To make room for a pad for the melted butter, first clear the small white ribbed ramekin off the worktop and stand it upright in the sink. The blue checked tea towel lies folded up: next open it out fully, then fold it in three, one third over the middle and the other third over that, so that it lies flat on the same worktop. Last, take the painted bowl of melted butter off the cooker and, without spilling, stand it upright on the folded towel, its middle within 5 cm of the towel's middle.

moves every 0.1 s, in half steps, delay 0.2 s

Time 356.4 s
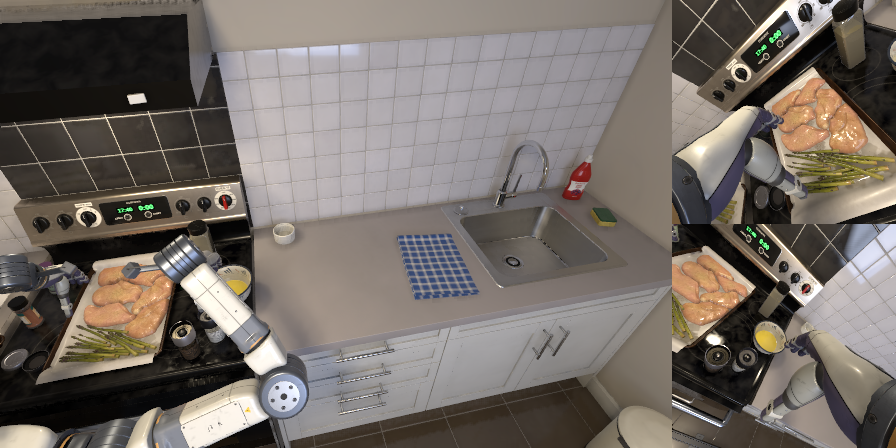C538 R418661396500600500477500597096t515488623i521606624m504606625r487607622l472604602e475669339 L323682408500600500523500403096t515512623i521394624m504394625r487393622l472396602e251650357

hold
B500498501
B500492504
B500484508
B499476513
B498467517
B498460521
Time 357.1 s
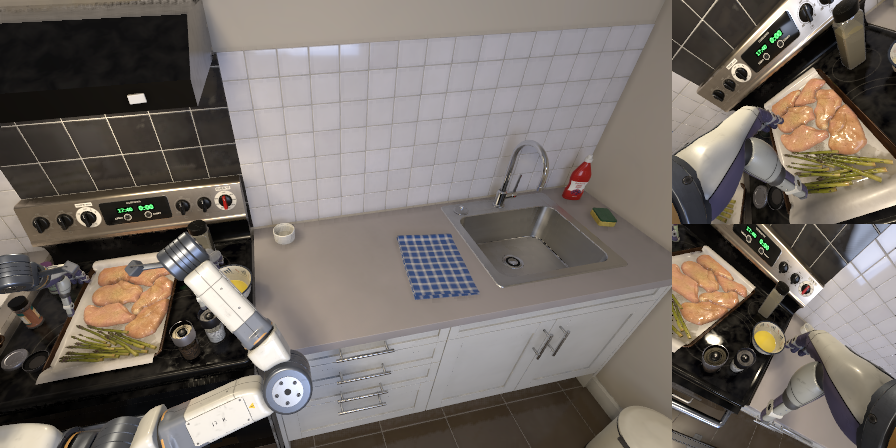C538 R420661397500600500476500597096t515488623i521606624m504606625r487607622l472604602e477669341 L324682408500600500524500403096t515512623i521394624m504394625r487393622l472396602e253650356

B498453524
B496448528
B494442531
B493437533
B491433534
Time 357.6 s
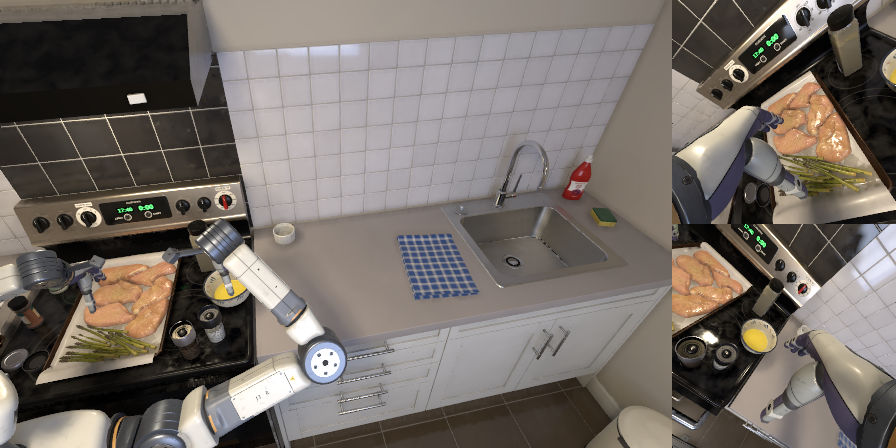C538 R435661410500600500466500594096t515488623i521606624m504606625r487607622l472604602e498669359 L338682411500600500534500406096t515512623i521394624m504394625r487393622l472396602e273651352

B488430536
B486428538
B484429539
B482429538
B481430538
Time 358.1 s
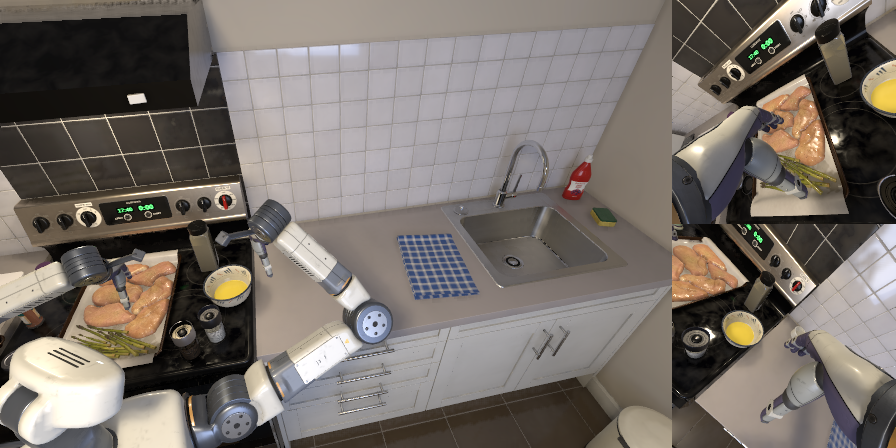C538 R453661423500600500455500590096t515488623i521606624m504606625r487607622l472604602e519669378 L357682412500600500545500411096t515512623i521394624m504394625r487393622l472396602e296651347

B479433537
B478436536
B478441533
B478445531
B479451528
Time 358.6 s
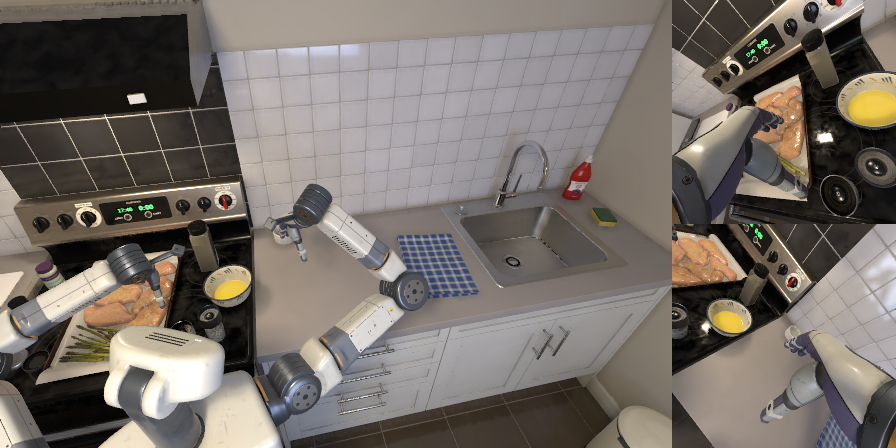C538 R474661436500600500443500582096t515488623i521606624m504606625r487607622l472604602e547669404 L380682412500600500557500418096t515512623i521394624m504394625r487393622l472396602e332650337

B480457525
B482464521
B485470517
B489477513
B492485509
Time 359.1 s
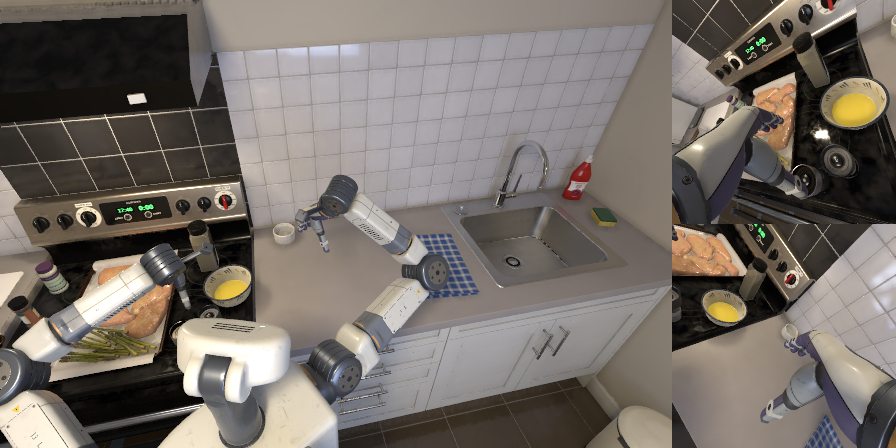C538 R486661442500600500436500577096t515488623i521606624m504606625r487607622l472604602e561669417 L395682410500600500564500423096t515512623i521394624m504394625r487393622l472396602e353650332

B495492505
hold
hold
hold
hold
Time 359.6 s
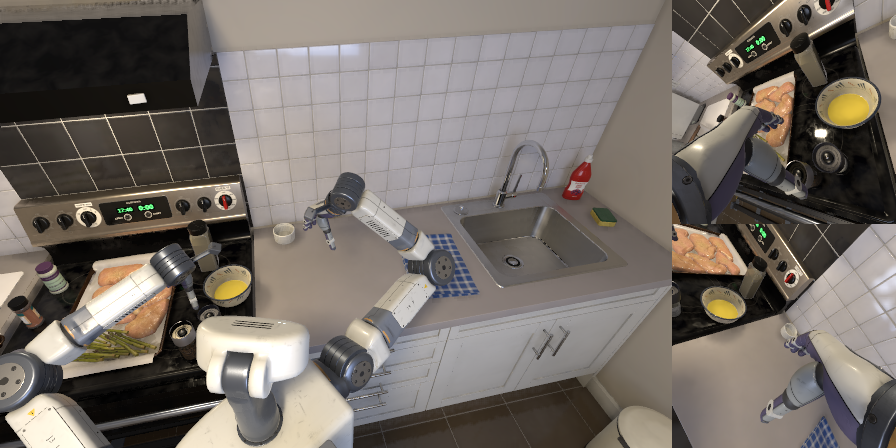C538 R488661443500600500435500576096t515488623i521606624m504606625r487607622l472604602e564669420 L397682410500600500566500424096t515512623i521394624m504394625r487393622l472396602e358650331

hold
hold
hold
hold
R492506516500502500500 L493500493
R484512535500506500500 L485498482
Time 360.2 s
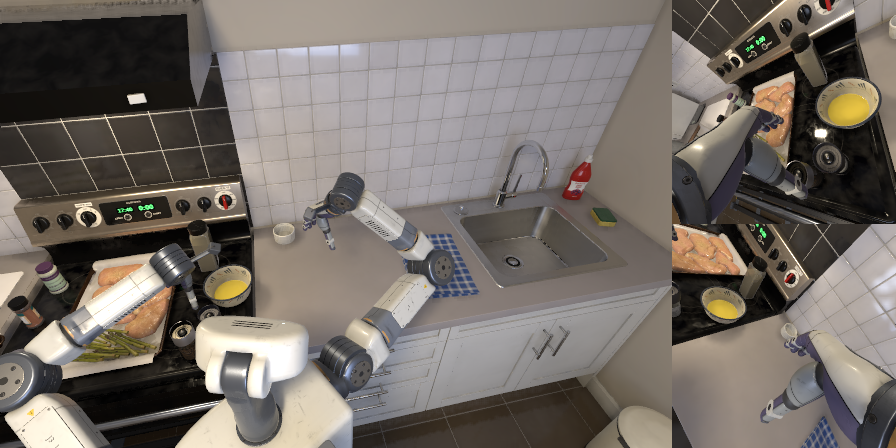C538 R488661444500600500435500576096t515488623i521606624m504606625r487607622l472604602e564669420 L397682410500600500566500424096t515512623i521394624m504394625r487393622l472396602e358650331

R470518557500510500500 L476496471
R460522574500512500500 L468496464
R454528587500514500500 L461496457
R454530591500514500500 L460496454
R454530594502514501500 L461494453
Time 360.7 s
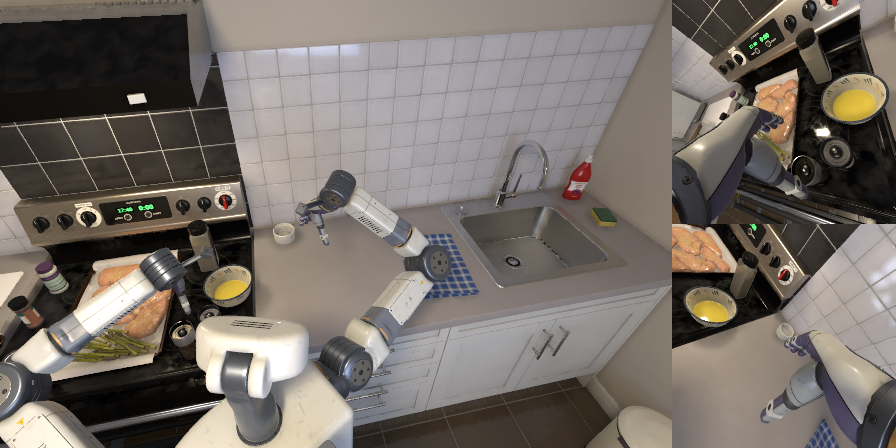C538 R482665456500600500440500580096t515488623i521606624m504606625r487607622l472604602e560666422 L392681404500600500565500424096t515512623i521394624m504394625r487393622l472396602e352652324

R454530594502514501500 L461494453
R453530593502516501500 L460494454e476504443
R452530595500516500500 L458494453
R452528595503516499500 L458494453
R452528595502516501500 L461494453
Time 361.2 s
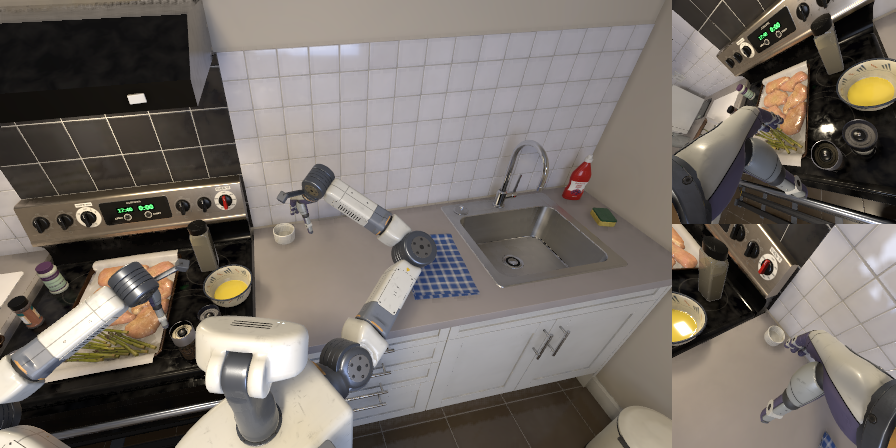C538 R470672480500600499451501587096t515488623i521606624m504606625r487607622l472604602e548660429 L382680392500600500565500424096t515512623i521394624m504394625r487393622l472396602e346654310

R452532595502516501500e430478525 L460494454
R453536593502514501500e426482525 L462494455
R456542588503514499500e426492525 L463494456
R458554584502514501500e426504525 L465496458
R461566575502512501500 L466496463
